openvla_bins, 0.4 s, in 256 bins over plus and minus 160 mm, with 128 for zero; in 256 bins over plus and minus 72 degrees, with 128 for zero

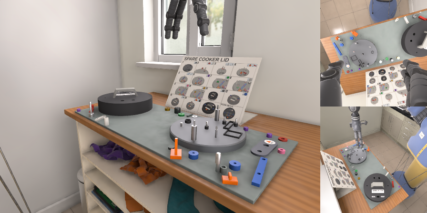R 80 -238 621, 0 96 27, -44 -24 86, 152, tips 0 -92 177, 15 90 178, -15 90 178. Base. Camera 278, -1 -96 -27

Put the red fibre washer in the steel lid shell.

161 180 132 128 149 134 211 128 138 128 128 115 128 128 115 128 128 128 128
